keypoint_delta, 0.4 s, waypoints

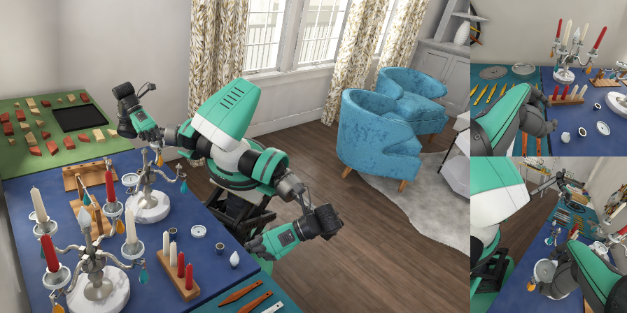R -247 645 1117, 27 95 17, 59 -2 -81, 32, tips 14 14 124, 14 79 126, 7 45 63, -10 43 56, -22 42 51. L 115 689 665, -49 72 49, 71 0 70, 14, tips 15 -26 124, 16 -68 126, 6 -43 74, -10 -40 66, -21 -39 59. Base. Camera 891, 5 52 85, 100 -9 0

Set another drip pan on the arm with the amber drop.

R500502500509500489491501513t502518497i502481497m500500500r500500500l501500500 L500500500503500503497500497t500500500i500500500m499500500r500500500l500500500 B500500500
